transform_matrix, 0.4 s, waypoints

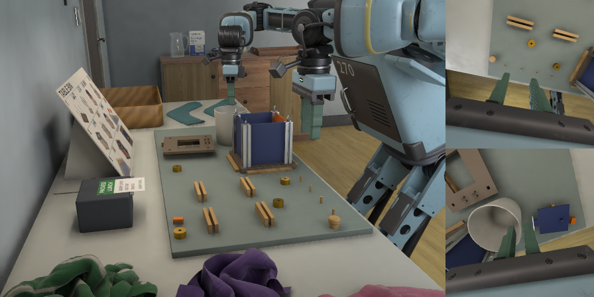R 418 -247 144, 1 4 -100, -25 -97 -5, 16. L 368 314 197, 0 0 -100, 1 -100 0, 38. Base. Camera 705 1114 449, -17 -93 -32, -98 19 -2
right matrix: 0.968 -0.249 0.014 0.418 -0.250 -0.967 0.043 -0.247 0.003 -0.045 -0.999 0.144; gripper: 0.016
left matrix: 1.000 0.006 0.001 0.368 0.006 -1.000 -0.001 0.314 0.001 0.001 -1.000 0.197; gripper: 0.038
base: 0.000 0.000 0.000

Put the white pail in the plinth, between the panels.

right matrix: 0.968 -0.249 0.017 0.419 -0.249 -0.967 0.043 -0.247 0.006 -0.046 -0.999 0.125
